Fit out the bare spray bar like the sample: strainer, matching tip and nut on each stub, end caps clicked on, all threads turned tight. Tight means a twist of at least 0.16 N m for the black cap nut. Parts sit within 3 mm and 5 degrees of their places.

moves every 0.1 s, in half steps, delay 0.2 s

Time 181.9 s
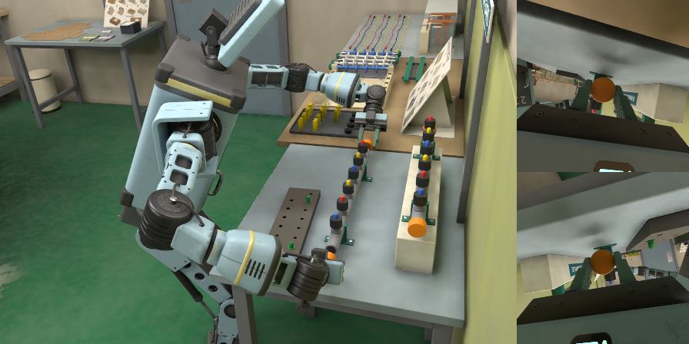C530 R528701488530550581406501534039e443641457 L581702635471550418594500466039e526658703

R500500504 L498502496
R502500510 L498502492
R504500510 L496500490
R504500510 L496500490
R504502510 L498500490
R504502510 L498500490
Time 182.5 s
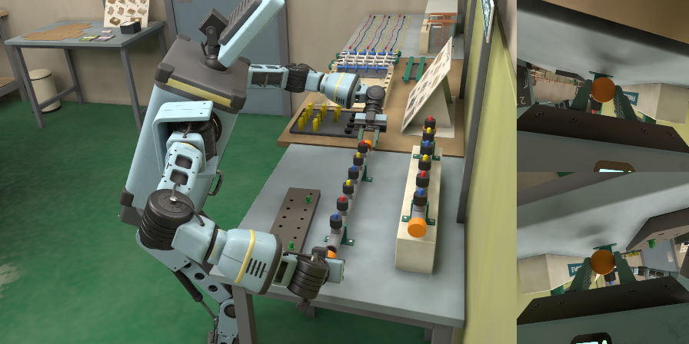C530 R529701490530550581406501534039e443641457 L580702633471550418594499466039e526658703

R504500510 L498500490
R502500510 L496502490
R502500510 L496500488
R504500510 L496500490
R504500510 L498500490
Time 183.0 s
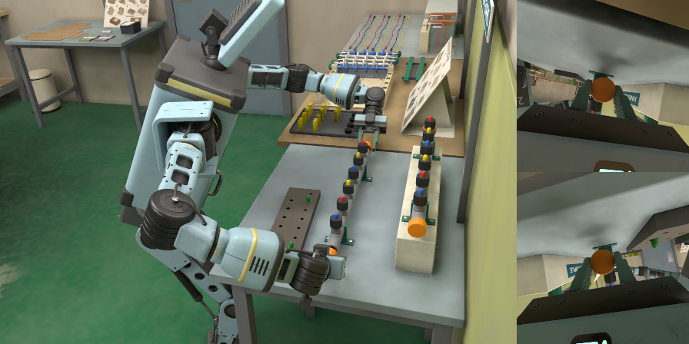C530 R530702493530550581406501534039e444641457 L580702630471550418594500466039e526659703

R504500510 L498500490
R504500510 L496500488
R504500510 L496500490
R504500510 L496500490
R504500510 L496500490
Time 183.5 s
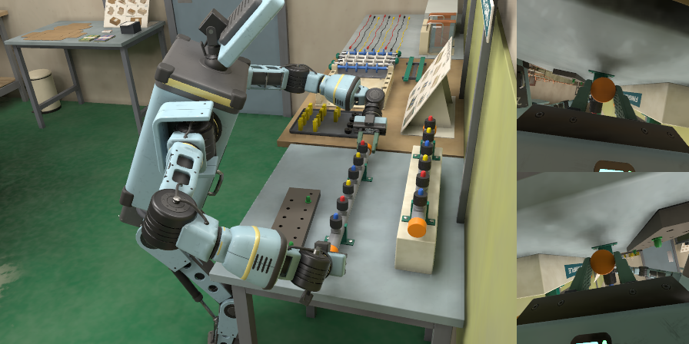C530 R531702495530550581406501534039e445641457 L579702627471550418594500466039e526659703

R502500510 L496502486
R502500510 L496502488
R504500510 L496500490
R504500510 L496500490
R504500510 L496502490
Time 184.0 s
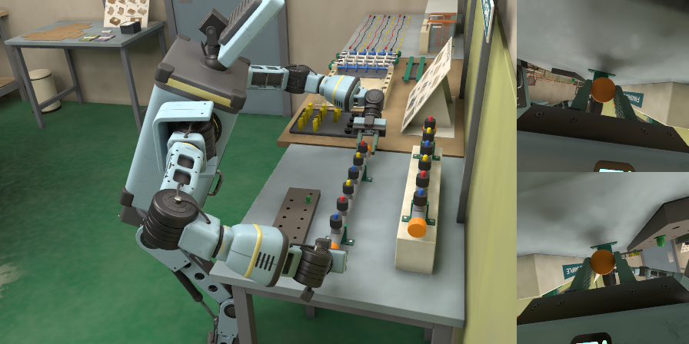C530 R532702498530550581406501534039e446641457 L578702625471550418594499466039e526659702

R504500510 L496500486
R504500508 L494500482
R504500514 L492500478
R506500518 L490500474
R508500520 L488500470
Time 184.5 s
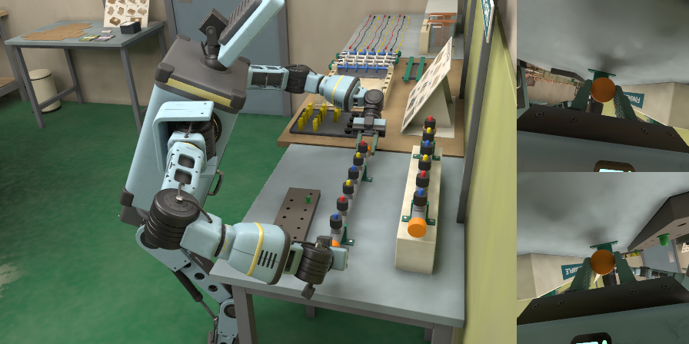C530 R532702500530550581406501534039e446641457 L578702624472551419594499467039e526659703

R508500524
R510500528 L490502470
hold
R500500500500500500500 L500500500500500500500
R500500500502500500500
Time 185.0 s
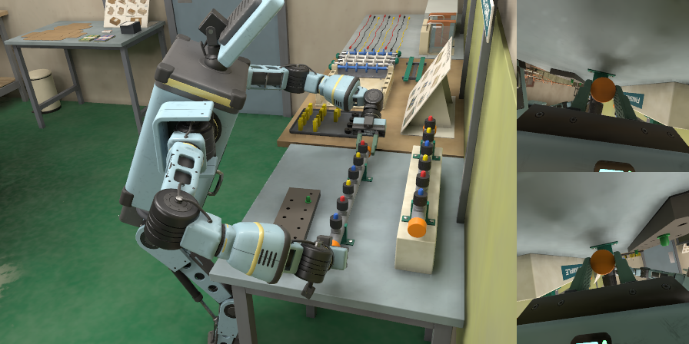C530 R532702500530551581406501534039e446641457 L578702624472551419594499467039e526659703

hold
R500500500500500500500
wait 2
R502500504 L500500498
L500498496
R500500500 L502498500
R498500496 L504498506
R498500494502500500500
hold
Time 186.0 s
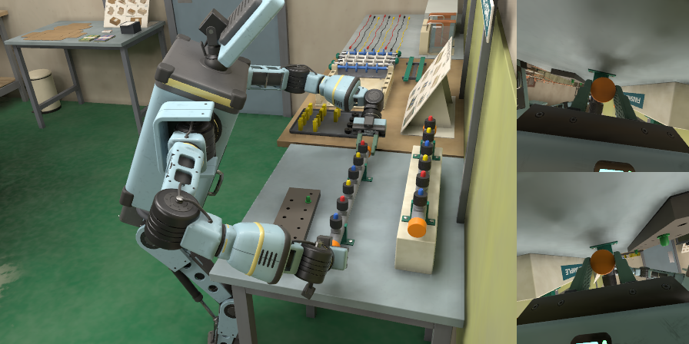C530 R532702500530550581406501534039e446641457 L578702624471551419594499466039e526659702

hold
R500500500500500500500 L500500500500500500500
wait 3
R500500500500500500518 L500500500500500500519
hold
hold
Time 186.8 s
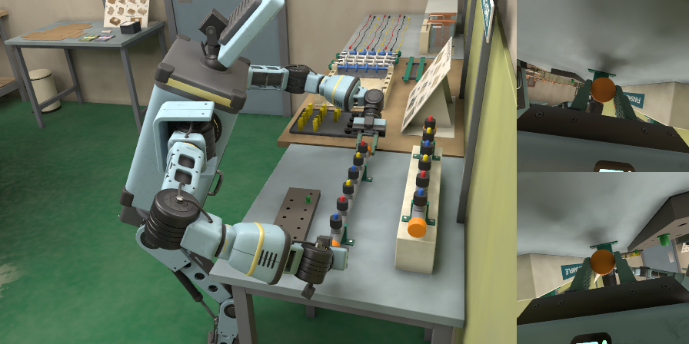C530 R532702500530550581406501534043e446641457 L578702624471551419594499466043e526659702

hold
R500500498
R492500480 L508500520500498500500
R483498456500500500527 L517496544500498500527
R479472452 L513472548
R480440462 L504442538
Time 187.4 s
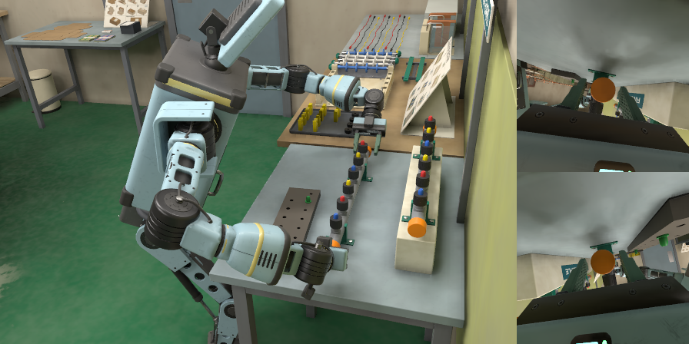C530 R531702497530550581406501534058e445641457 L579702627472551419594499467058e525659703

R478420472 L492422530
R474416480 L480416524e485456542
R470420484 L474420520
R470428486 L472430516
R474448486 L474452514
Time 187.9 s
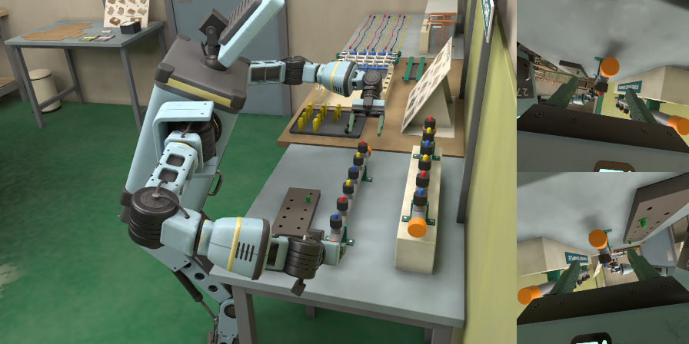C530 R525684488530550581406501534084e433639458 L577684636472551419594499467085e522649713

R476468488e474504506 L478468514
R484486492e484508504 L486486508
hold
hold
hold
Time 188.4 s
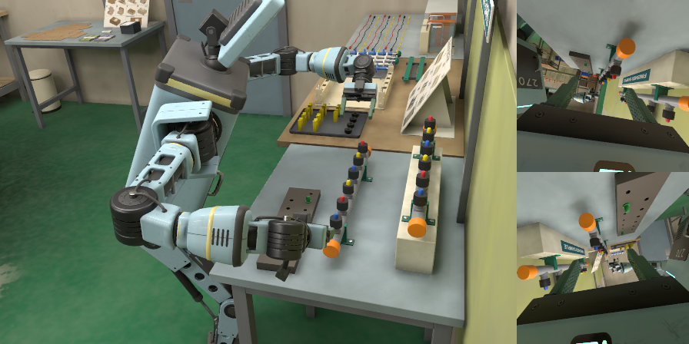C530 R518674485530550581406501534084e427640460 L572674639472551419594499467085e518646718

hold
hold
hold
hold
hold
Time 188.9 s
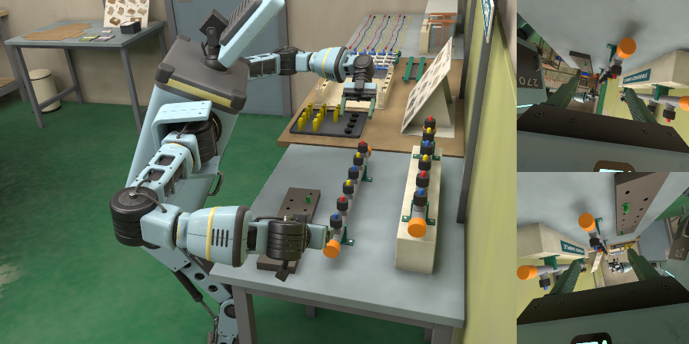C530 R518674485530550581406501534084e428640460 L572674639472551419594499467085e518647718

hold
hold
hold
hold
hold
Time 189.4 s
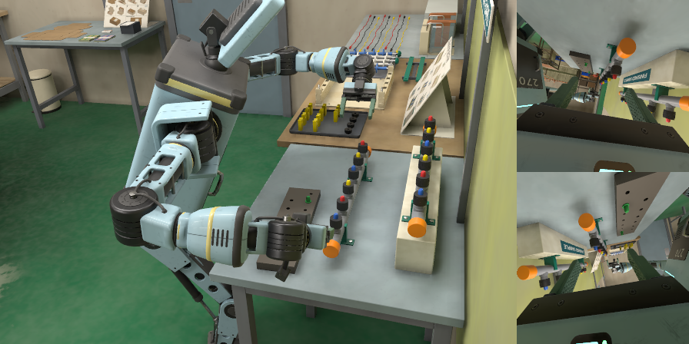C530 R518674485530550581406501534084e428640460 L572674639472551419594499467085e518647718

done
